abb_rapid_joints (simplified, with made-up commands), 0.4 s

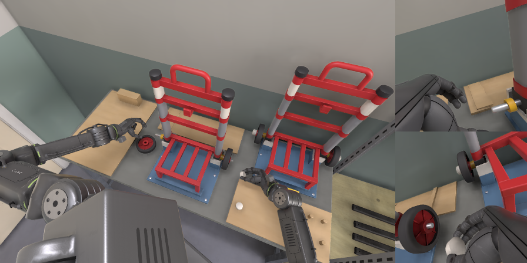R joints 31 31 -48 89 74 -46 51, 513 -19 79, -29 83 -47, 92 10 -38, 20, tips 13 21 104, 20 55 105, 5 54 105, -9 35 47, -18 35 42. L joints -66 65 35 115 22 -12 81, 399 448 112, 40 -33 -86, -87 -42 -25, 39, tips 12 -14 104, 20 -65 106, 5 -65 105, -8 -33 55, -18 -33 50. Torso joints 691. Base. Camera 128 -75 890, 45 34 -83, 61 -79 0
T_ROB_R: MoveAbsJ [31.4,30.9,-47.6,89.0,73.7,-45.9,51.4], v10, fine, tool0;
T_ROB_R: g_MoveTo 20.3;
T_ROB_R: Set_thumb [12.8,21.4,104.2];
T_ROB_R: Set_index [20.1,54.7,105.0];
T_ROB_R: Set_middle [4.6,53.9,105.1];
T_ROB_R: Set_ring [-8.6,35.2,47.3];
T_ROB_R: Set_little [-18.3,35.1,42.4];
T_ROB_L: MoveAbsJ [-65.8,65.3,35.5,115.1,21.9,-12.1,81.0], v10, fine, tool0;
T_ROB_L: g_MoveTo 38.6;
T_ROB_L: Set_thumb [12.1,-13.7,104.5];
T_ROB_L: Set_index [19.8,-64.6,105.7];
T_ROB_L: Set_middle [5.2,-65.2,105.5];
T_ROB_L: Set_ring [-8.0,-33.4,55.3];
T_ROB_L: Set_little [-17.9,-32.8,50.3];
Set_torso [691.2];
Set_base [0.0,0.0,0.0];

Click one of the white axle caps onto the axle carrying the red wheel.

T_ROB_R: MoveAbsJ [27.8,24.0,-40.7,77.0,93.0,-44.4,41.8], v150, fine, tool0;
T_ROB_R: g_MoveTo 5.5;
T_ROB_R: Set_thumb [13.8,34.1,101.2];
T_ROB_R: Set_index [19.2,48.2,103.2];
T_ROB_R: Set_middle [4.5,47.7,103.0];
T_ROB_R: Set_ring [-8.8,35.4,47.2];
T_ROB_R: Set_little [-18.0,35.1,42.2];
T_ROB_L: MoveAbsJ [-66.8,71.5,39.6,117.1,43.5,-30.7,55.1], v80, fine, tool0;
T_ROB_L: g_MoveTo 38.8;
T_ROB_L: Set_thumb [12.1,-13.5,104.5];
T_ROB_L: Set_index [19.7,-63.8,105.7];
T_ROB_L: Set_ring [-8.1,-34.0,54.6];
T_ROB_L: Set_little [-17.8,-32.9,50.5];
